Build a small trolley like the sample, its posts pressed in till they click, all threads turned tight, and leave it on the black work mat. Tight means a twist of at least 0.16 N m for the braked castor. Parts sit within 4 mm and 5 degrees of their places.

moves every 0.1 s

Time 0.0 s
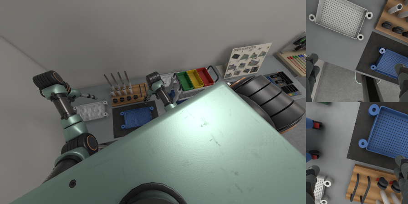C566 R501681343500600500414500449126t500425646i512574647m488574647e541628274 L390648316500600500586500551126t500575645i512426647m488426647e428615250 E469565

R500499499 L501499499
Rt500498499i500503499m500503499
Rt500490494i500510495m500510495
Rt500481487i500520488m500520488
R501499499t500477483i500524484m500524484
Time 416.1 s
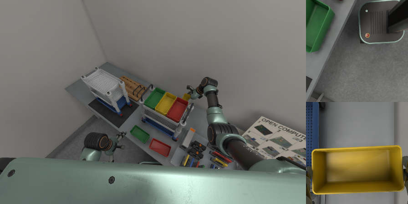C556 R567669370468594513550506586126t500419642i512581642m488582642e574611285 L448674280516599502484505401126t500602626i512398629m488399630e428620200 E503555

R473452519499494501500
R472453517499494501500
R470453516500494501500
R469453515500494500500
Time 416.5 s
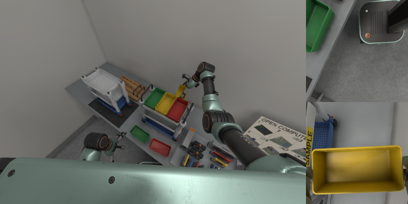C556 R554647378465593508541508591126t500419642i512581642m488582642e568602295 L448674280516599502484505401126t500602626i512398629m488399630e428620200 E503555

R468453514501495500500
R467452513501495500500
R467453511501495499500
R467454509502495499500
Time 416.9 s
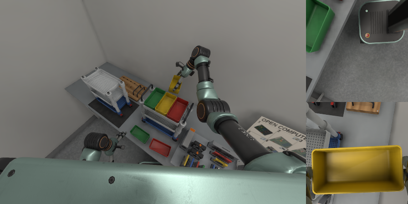C556 R541629384465594506535507594126t500419642i512581642m488582642e560592303 L448674280516599502484505401126t500602626i512398629m488399630e428620200 E503555

R466453508502495499500
R466453507502495499500
R466453507503495499500
R468455505503496499500
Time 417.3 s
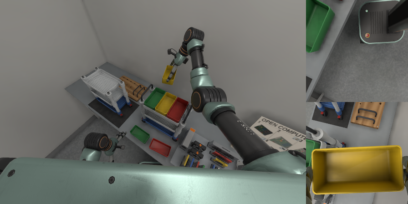C556 R529612387466594506529504596126t500419642i512581642m488582642e552579308 L448674280516599502484505401126t500602626i512398629m488399630e428620200 E503555

R470458503502496500500
R476466501502497500500t500508504i500492504m500491504
R483475501502497500500
R491485500
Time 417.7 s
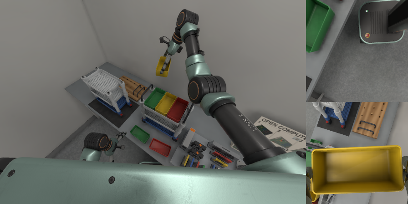C556 R517596389467594508523500597126t500418641i512580643m488582642e546568311 L449674280516599502484505401126t500602626i512398629m488399630e428620200 E503555

R497493499
hold
hold
hold
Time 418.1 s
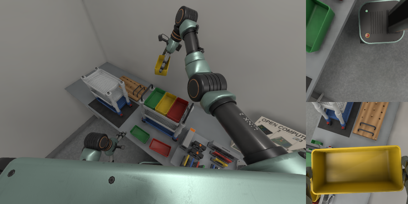C556 R516595390467594508523500597126t500418641i512580643m488581642e546567311 L448674280516599502484505401126t500602626i512398629m488399630e428620200 E503555

hold
Rt500510504i500494502m500493503
R501498498
hold
hold
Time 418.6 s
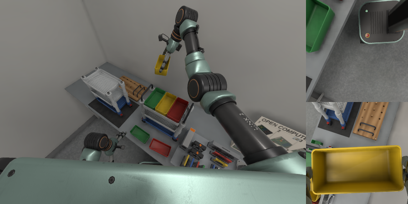C556 R516595389466594508523500597126t500418641i512580643m488582642e546567311 L448674280516599502484505401126t500602626i512398629m488399630e428620200 E503555

R501499498
B500502499
B499508498
B498515495
B497523493
